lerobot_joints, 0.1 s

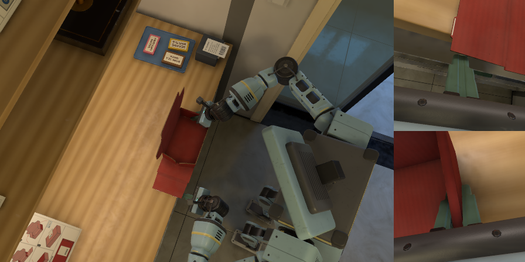R joints 105 37 -106 98 46 -54 71, 605 -161 27, 57 9 -82, 16 -99 0, 9. L joints 80 46 -96 126 11 -79 105, 463 178 -13, 68 1 -73, 16 -98 14, 0. Torso joints 447. Base. Camera 392 440 1591, 10 -33 -94, -88 -47 7
{"right_j1.pos": 105.2, "right_j2.pos": 36.5, "right_j3.pos": -106.1, "right_j4.pos": 98.0, "right_j5.pos": 46.4, "right_j6.pos": -54.3, "right_j7.pos": 71.2, "right_grip.pos": 8, "left_j1.pos": 80.5, "left_j2.pos": 46.2, "left_j3.pos": -96.4, "left_j4.pos": 125.6, "left_j5.pos": 11.1, "left_j6.pos": -78.8, "left_j7.pos": 104.7, "left_grip.pos": 0, "t1.pos": 446.5, "forward.pos": 0.0, "left.pos": 0.0, "turn_left.pos": 0.0}

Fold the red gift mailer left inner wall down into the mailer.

{"right_j1.pos": 105.1, "right_j2.pos": 36.5, "right_j3.pos": -106.1, "right_j4.pos": 97.9, "right_j5.pos": 46.0, "right_j6.pos": -54.2, "right_j7.pos": 71.4, "right_grip.pos": 0, "left_j1.pos": 81.1, "left_j2.pos": 48.0, "left_j3.pos": -94.6, "left_j4.pos": 126.7, "left_j5.pos": 12.4, "left_j6.pos": -76.2, "left_j7.pos": 105.2, "left_grip.pos": 0, "t1.pos": 446.4, "forward.pos": -0.1, "left.pos": 0.0, "turn_left.pos": 0.0}
